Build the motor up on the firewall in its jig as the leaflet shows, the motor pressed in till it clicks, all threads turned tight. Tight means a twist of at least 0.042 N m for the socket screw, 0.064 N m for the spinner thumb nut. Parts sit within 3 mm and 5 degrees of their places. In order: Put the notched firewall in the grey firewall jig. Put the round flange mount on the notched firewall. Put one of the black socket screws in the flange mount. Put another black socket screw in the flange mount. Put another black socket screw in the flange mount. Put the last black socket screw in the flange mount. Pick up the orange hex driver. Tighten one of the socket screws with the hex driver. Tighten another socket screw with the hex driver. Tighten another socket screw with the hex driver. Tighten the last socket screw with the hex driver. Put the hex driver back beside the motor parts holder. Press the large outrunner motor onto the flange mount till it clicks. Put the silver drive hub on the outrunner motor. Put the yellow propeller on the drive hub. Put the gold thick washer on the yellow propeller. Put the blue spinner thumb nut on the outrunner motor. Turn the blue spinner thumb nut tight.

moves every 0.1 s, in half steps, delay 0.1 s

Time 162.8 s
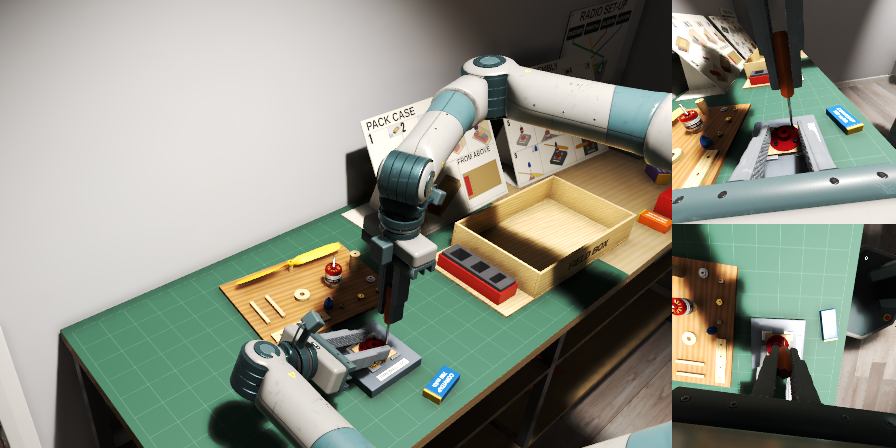C534 R531682446501600501550500414017e576606516 L527699446570537561566500425045e539672344

R499506497499640502500
R501506498499646502500
R500500500502648501500
R500500500502648501500
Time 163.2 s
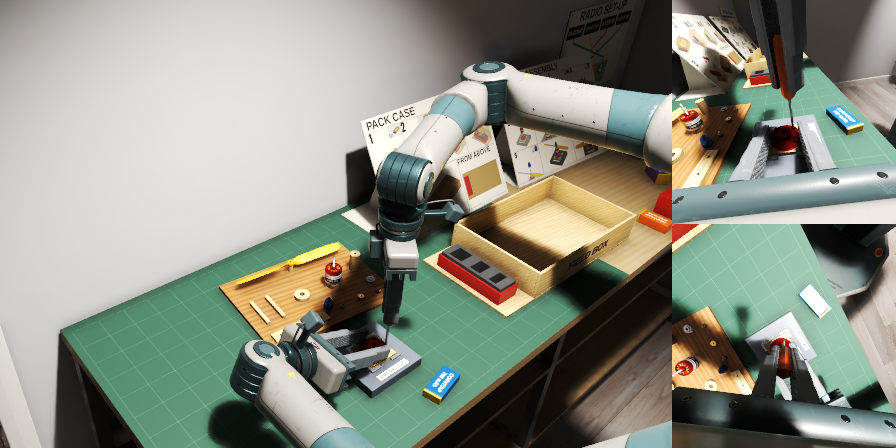C534 R531682445501600499482500402017e577609516 L527699446570537561566500425045e539672344

R500500500502648501500e503516499
R500500500502648501500
R500500500502648501500
R500500500503650499500
